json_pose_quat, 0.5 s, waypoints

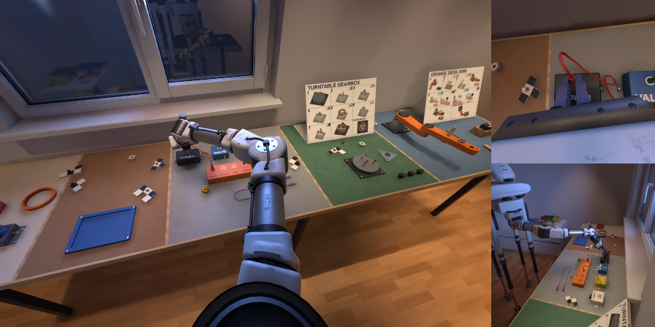R 888 412 851, 53 36 -76, 56 -83 0, 11. Base. Head 10 44. Camera 251 14 1406, 71 12 -69, 17 -98 0
{"arm": {"position": [0.888, 0.412, 0.851], "rotation": [0.100, -0.898, -0.274, -0.328], "gripper": 0.011}, "base": [0.000, 0.000, 0.000], "head": [0.174, 0.768]}

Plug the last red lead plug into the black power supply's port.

{"arm": {"position": [0.888, 0.411, 0.843], "rotation": [0.099, -0.898, -0.275, -0.328], "gripper": 0.000}, "head": [0.176, 0.769]}
